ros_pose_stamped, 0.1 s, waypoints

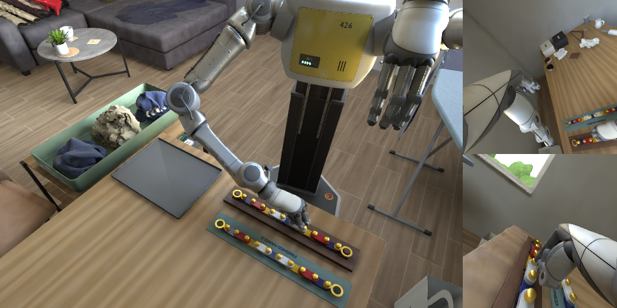R 519 66 57, 6 43 -90, 20 88 43, 0, tips 22 47 87, 18 55 135, 6 47 80, -10 43 71. L 578 128 583, 0 0 -100, -100 0 0, 104, tips 9 10 133, 25 -112 135, 6 -113 135, -11 -113 131. Base. Camera 1056 45 863, -66 -27 -71, -37 93 -1
right_pose: {position: {x: 0.5194, y: 0.0659, z: 0.0574}, orientation: {x: 0.107, y: 0.969, z: 0.222, w: 0.006}}
right_gripper: {position: 0.0000}
right_thumb: {thumb_x: 0.0224, thumb_y: 0.0473, thumb_z: 0.0870}
right_index: {index_x: 0.0185, index_y: 0.0547, index_z: 0.1355}
right_middle: {middle_x: 0.0062, middle_y: 0.0470, middle_z: 0.0802}
right_ring: {ring_x: -0.0105, ring_y: 0.0431, ring_z: 0.0714}
left_pose: {position: {x: 0.5783, y: 0.1283, z: 0.5834}, orientation: {x: -0.707, y: 0.707, z: 0.000, w: 0.000}}
left_gripper: {position: 0.1037}
left_thumb: {thumb_x: 0.0088, thumb_y: 0.0100, thumb_z: 0.1331}
left_index: {index_x: 0.0249, index_y: -0.1124, index_z: 0.1349}
left_middle: {middle_x: 0.0065, middle_y: -0.1126, middle_z: 0.1353}
left_ring: {ring_x: -0.0113, ring_y: -0.1132, ring_z: 0.1313}
base: {forward: 0.0000, left: 0.0000, turn_left: 0.000}

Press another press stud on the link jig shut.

right_pose: {position: {x: 0.5179, y: 0.0619, z: 0.0384}, orientation: {x: 0.112, y: 0.969, z: 0.218, w: 0.006}}
right_thumb: {thumb_x: 0.0228, thumb_y: 0.0473, thumb_z: 0.0871}
right_index: {index_x: 0.0189, index_y: 0.0519, index_z: 0.1349}
right_middle: {middle_x: 0.0062, middle_y: 0.0470, middle_z: 0.0801}
right_ring: {ring_x: -0.0105, ring_y: 0.0440, ring_z: 0.0720}
left_pose: {position: {x: 0.5790, y: 0.1289, z: 0.5820}, orientation: {x: -0.707, y: 0.707, z: 0.000, w: 0.000}}
